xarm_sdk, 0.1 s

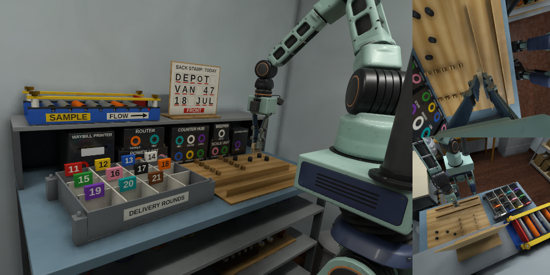R 445 -106 933, -1 -1 -100, -100 -1 1, 11. Base. Camera -208 680 1171, 76 -61 -23, -61 -79 9
arm.set_servo_cartesian([444.5, -105.5, 932.8, 179.7, -0.4, -89.1])
arm.set_gripper_position(66)
base.move(0.0, 0.0, 0.0)

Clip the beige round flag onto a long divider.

arm.set_servo_cartesian([447.2, -53.0, 933.0, 179.8, -0.3, -88.8])
arm.set_gripper_position(0)
base.move(0.0, 0.1, 0.0)
